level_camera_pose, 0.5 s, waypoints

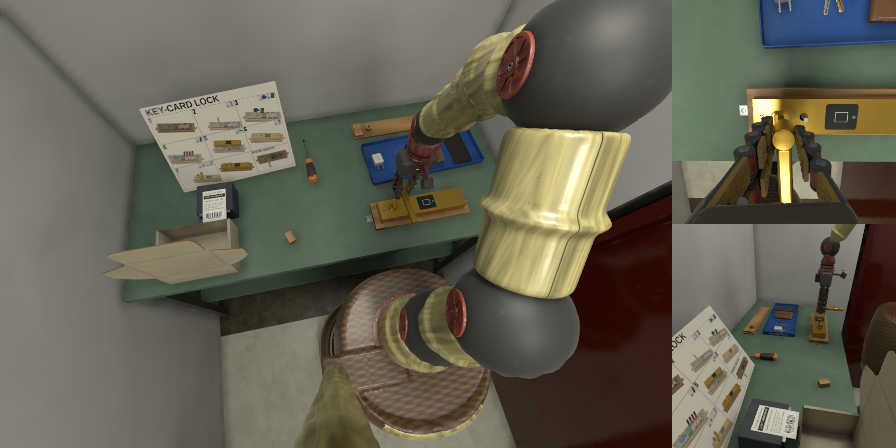R 204 774 440, -1 100 1, 97 1 24, 24. Base. Camera 943, 0 92 39, 100 0 0
R551694360499600501597501524024 B500500500

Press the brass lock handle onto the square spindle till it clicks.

R555693360499600500598501520000
